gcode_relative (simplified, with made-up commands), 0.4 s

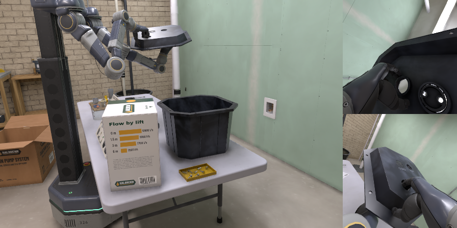R 405 75 1101, 19 40 -89, 61 67 43, 47, tips 16 18 124, 23 82 125, 6 78 125, -10 43 56, -22 42 51. L 544 219 1158, -9 -25 96, -68 -69 -24, 68, tips 13 -5 124, 22 -89 125, 6 -85 125, -10 -42 58, -22 -41 53. Base. Camera 495 -1534 1107, 4 96 -28, 100 -5 -4

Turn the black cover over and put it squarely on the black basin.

T1 G91 G1 X0.1 Y-0.4 Z9.9 A-2.5 B0.7 C-0.5 S31.8
T2 G91 G1 X0.5 Y3.5 Z-14.3 A0.2 B-1.2 C0.0 S72.0
T2 M100 (thumb) 0.3 -5.5 0.6
T2 M100 (index) 1.5 2.4 0.1
T2 M100 (middle) 0.6 -1.3 -0.1
T2 M100 (ring) 0.1 0.6 4.3
T2 M100 (little) 0.0 0.5 3.2
